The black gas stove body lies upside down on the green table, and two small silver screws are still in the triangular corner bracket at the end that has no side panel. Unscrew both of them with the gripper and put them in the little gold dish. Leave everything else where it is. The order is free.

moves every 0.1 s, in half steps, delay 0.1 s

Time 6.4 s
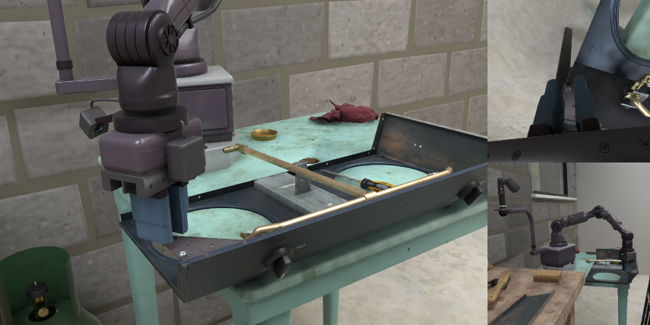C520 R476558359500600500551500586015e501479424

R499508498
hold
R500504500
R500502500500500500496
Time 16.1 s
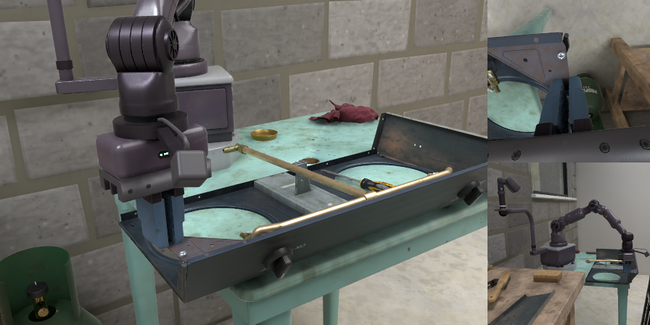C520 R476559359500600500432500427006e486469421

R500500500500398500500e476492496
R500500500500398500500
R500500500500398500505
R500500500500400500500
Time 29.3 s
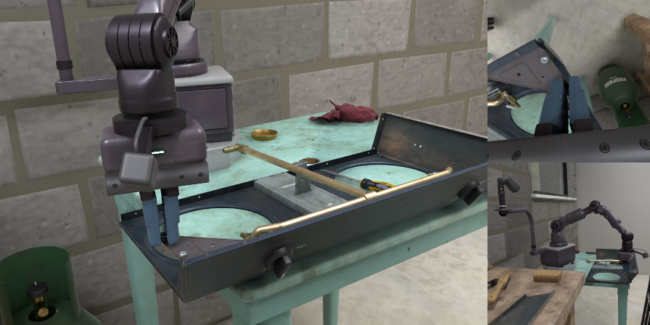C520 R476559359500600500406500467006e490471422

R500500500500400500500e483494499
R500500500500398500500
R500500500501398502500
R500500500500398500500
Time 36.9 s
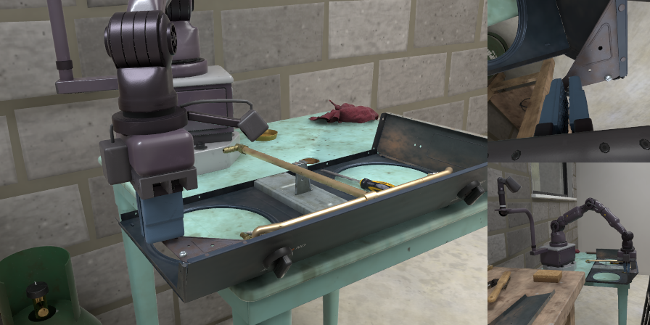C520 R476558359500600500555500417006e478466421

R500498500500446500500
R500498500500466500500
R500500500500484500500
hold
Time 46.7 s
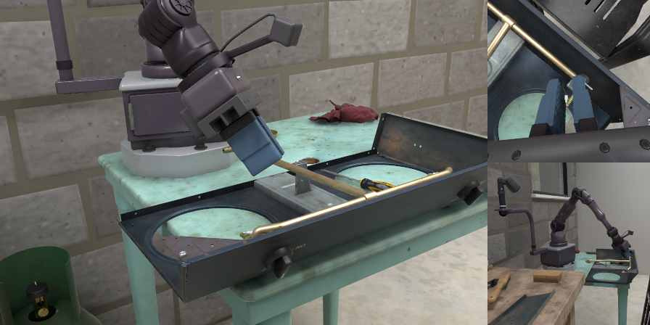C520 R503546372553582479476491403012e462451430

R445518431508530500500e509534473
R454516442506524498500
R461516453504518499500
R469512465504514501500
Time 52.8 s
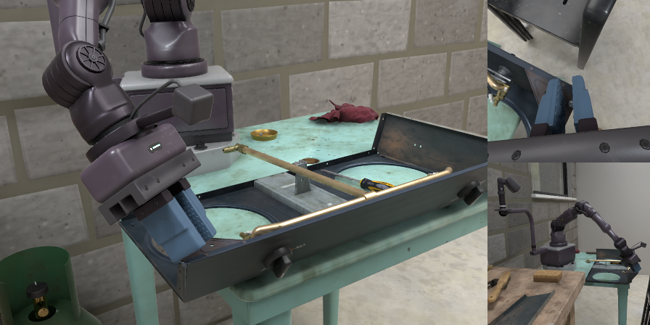C520 R485557349549582471449500414012e455468420

R496500493500564500500
R494500493500568500500
R493500496500572500500
R493500496500570500500
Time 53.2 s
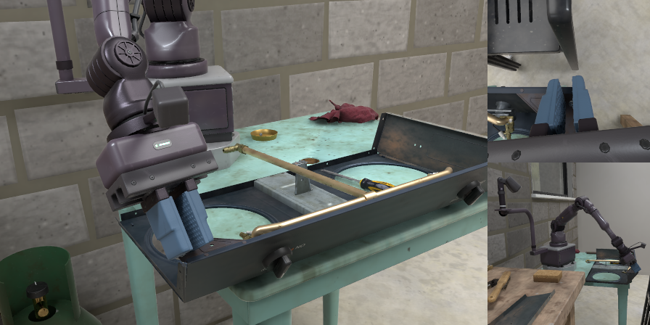C520 R484557348532582453417500444012e458464422

R491502496501566502500
R491502498501558502500
R496502499500548500500
R495502497500534500500
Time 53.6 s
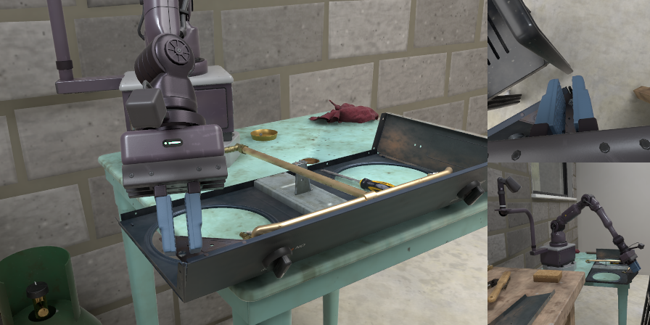C520 R482557347506582443401500489012e474460424

R497500497500518500497
R499500498500502500500
R502502499500488500497
R502502501500470500500
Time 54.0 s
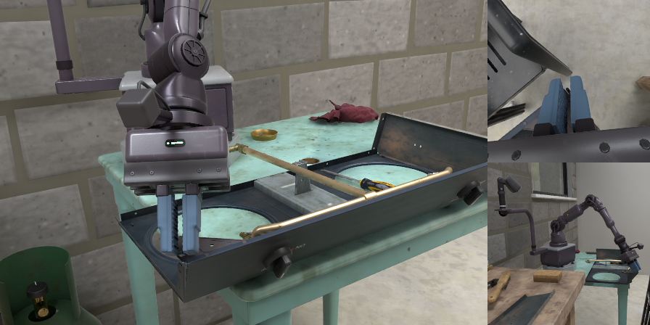C520 R482557347501582443400500499008e484461425

R505502503500456500500
R507500502500446500500
R507500504500436500500e425512492
R507500504500428500500e444516493
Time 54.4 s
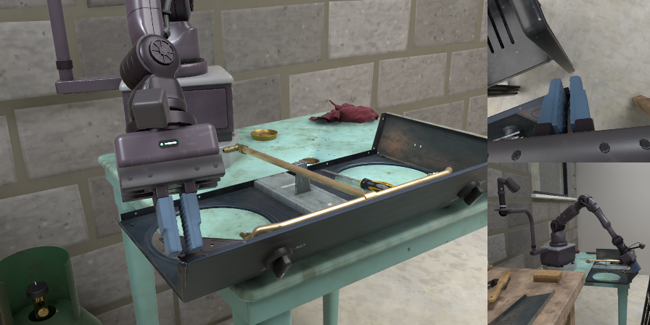C520 R483557347520582447406500465008e466461423

R508500506500426500500
R506500507500430500500
R506500507498434501500
R504500505498442501500
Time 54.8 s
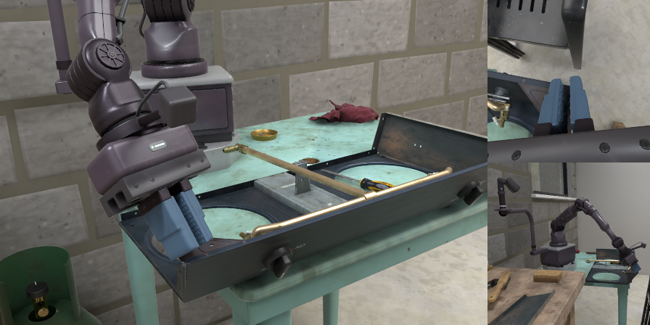C520 R485557348546582465439501421008e456466421

R504500505500454500500
R503500503500468500500
R502500501500482500505
R502500499500498500500
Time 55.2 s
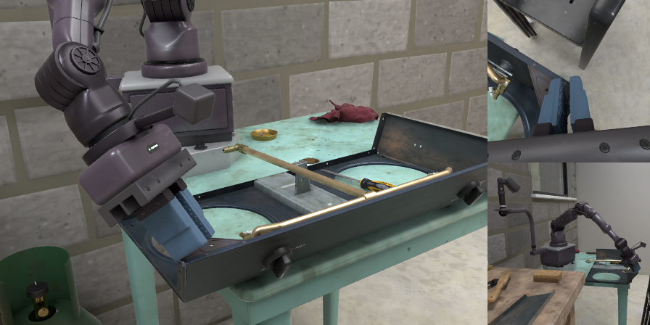C520 R485557349554582481467500406009e454471419

R499500498500512500500
R499500496500528500500
R496500495500544500500
R496500495500556500500
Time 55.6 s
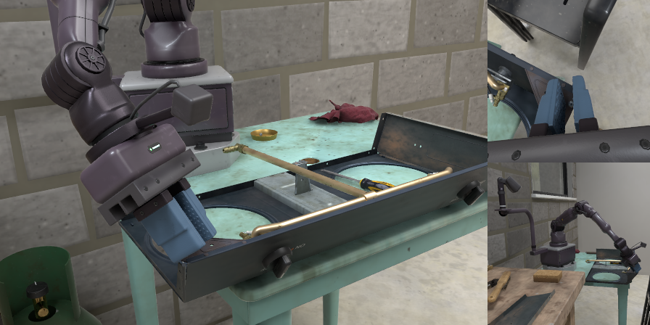C520 R485557349551582474454501411013e454470419

R496500495500564500500
R494498493501568502500
R492500494501570502500
R493500496498570501500
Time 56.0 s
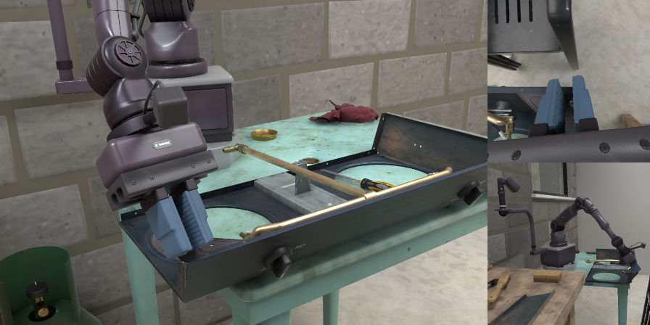C520 R484557347532582453417500444013e458463422

R491502498500566500500
R493502498500558500500
R495502497500548500500
R495502497500534500500
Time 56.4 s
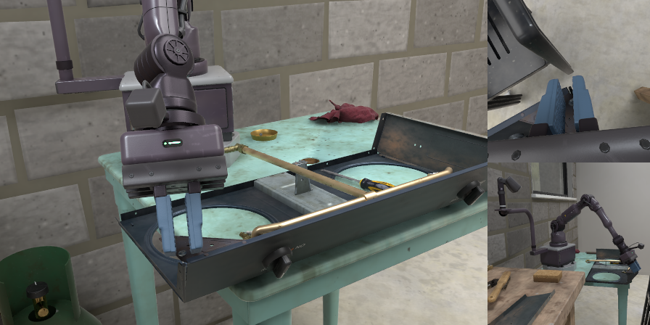C520 R482557347507582443401500489013e473460424

R498500499500520500497
R500500500500502500497
R502502499500486500497
R502502499501472502500
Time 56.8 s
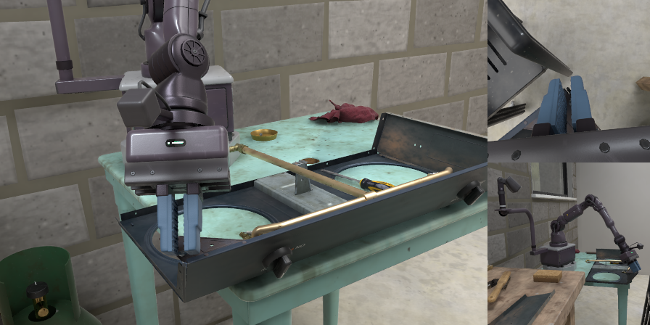C520 R482557347502582443400500497007e481461425

R504502501501458502500
R507500502500444500500
R507500502500436500500e419512492
R507500504500430500500e444516493
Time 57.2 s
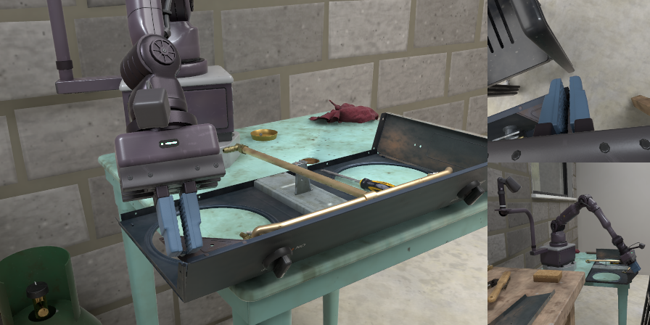C520 R483557347523582448409500459007e463461423

R507500504500426500500e460522491
R506500507500428500500e472526489
R506500507498432501500e482528488
R504500505498442501500
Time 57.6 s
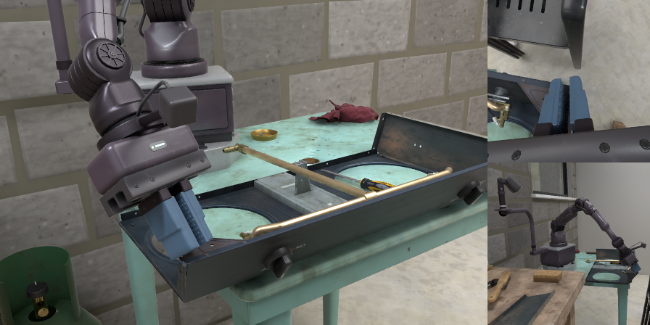C520 R485557348545582465439500421007e457465421

R504500505500454500500
R503500503500468500500
R502500501500480500500
R502500499500490500500
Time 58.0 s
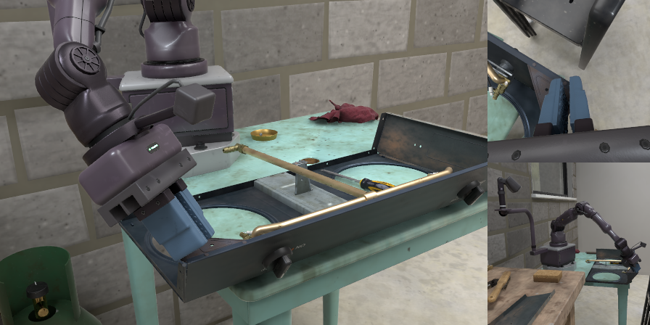C520 R485557349554582481467500406007e455471419

R502500499
hold
hold
R501500498500508500505
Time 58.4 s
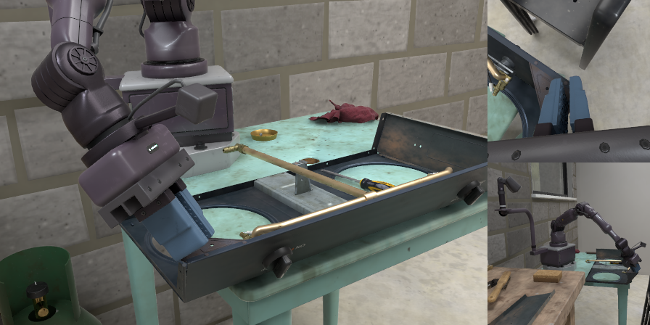C520 R485557349555582483469500405007e455472418

R501500498500516500500
R501500496498530501500
R499500496500542500500
R496500495500554500500
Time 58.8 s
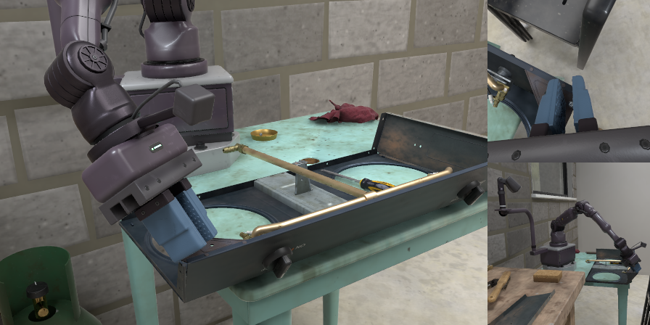C520 R486557349551582473453500411012e455470419

R494500493500564500500
R492500494500570500500
R492500494500572500500
R493500496500570500500
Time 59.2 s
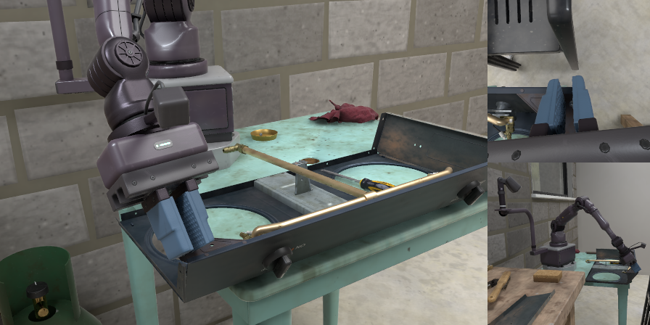C520 R484557347529582450413500450012e461462422

R491500498500566500500
R491500498501558502500
R493502498501548502500
R497500497500532500500
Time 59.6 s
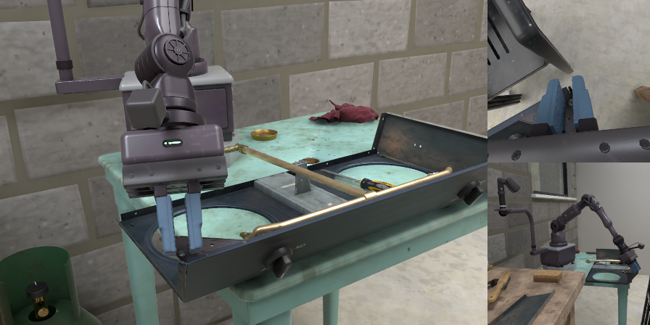C520 R482557347506582444401500489012e474460424

R498500499500518500497
R499502498500504500497
R502500499500488500497
R502500501500470500500
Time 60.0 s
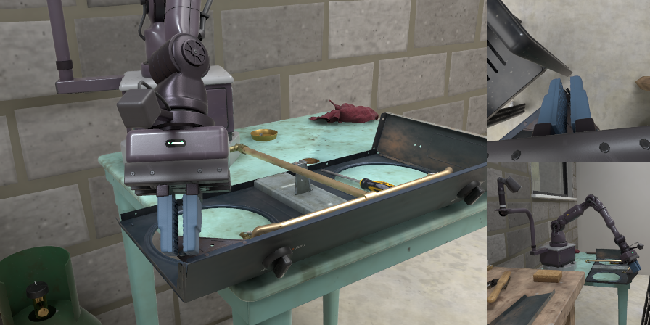C520 R482557347500582443400500499008e485462425

R505500503500456500500
R507500502500446500500
R507500504500436500500e425510492
R507500504500430500500e444516493
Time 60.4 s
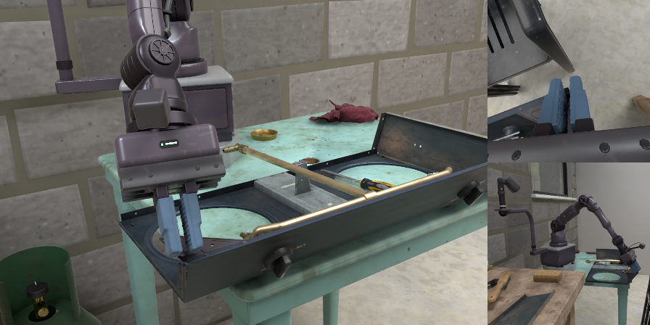C520 R483557347520582447406500465008e467461423

R508500506500428500500e460520491
R506500507500428500500e472526489
R506500507498432501500e482528488
R504500505498444501500
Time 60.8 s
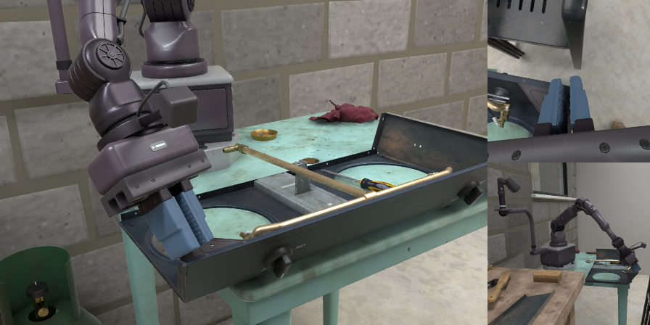C520 R485557348548582468444500417008e456467420

R504500505500454500500
R503500503500468500500
R502500501500480500500
R502500501500490500500
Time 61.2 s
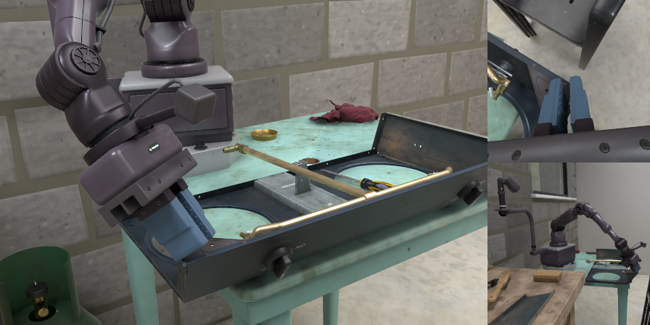C520 R486557349554582481467500406008e455471418

R502500499
hold
hold
R502500499500500500506
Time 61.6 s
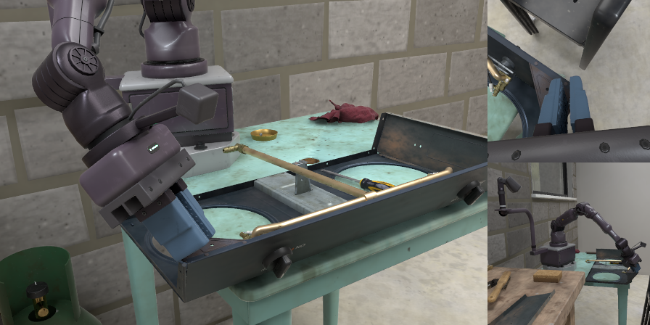C520 R486557349555582483469500405008e455472418

hold
hold
hold
R500498500502506499500
R500498500506514500500
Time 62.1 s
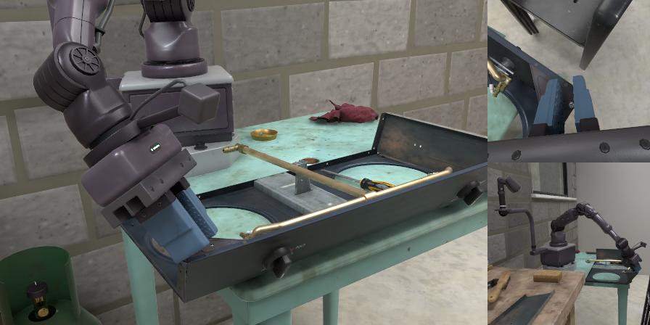C520 R486557349555582483470500405014e456472418

R500496500515530502500
R498496501526550503500
R498496499534566503500
R501498502542578501500
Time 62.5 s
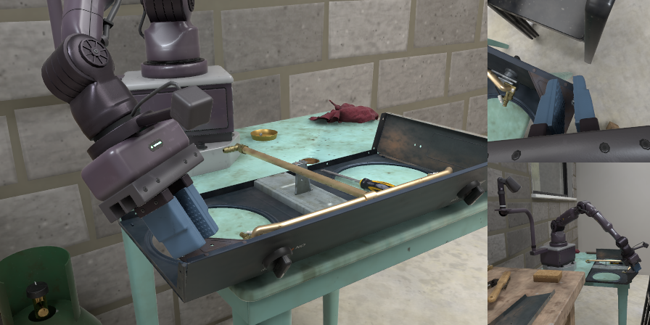C520 R485556349549585480448510415014e459469419

R498500501544588500500
R496500501542592501500
R496500501537592500500
R498500501535592500500
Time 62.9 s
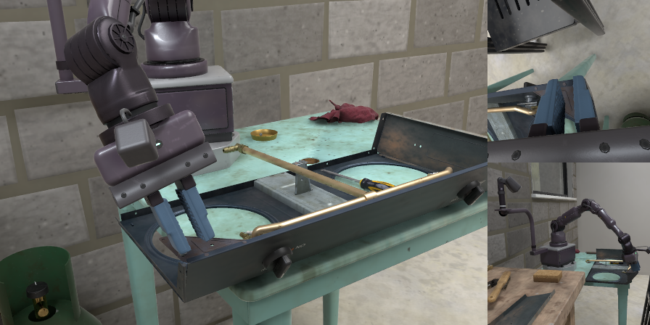C520 R485556350536591481409529470014e471467420

R496502499534594501500
R496504501530596502500
R496504501526598503500
R496504501526598503500e551524502
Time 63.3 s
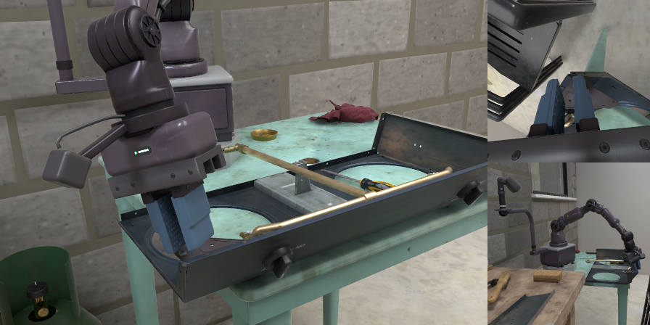C520 R484556350522596484414527544014e482469420

R496504501523598502500e544528502
R496504501520598503500
R496504501518596505500
R497504503516596506500
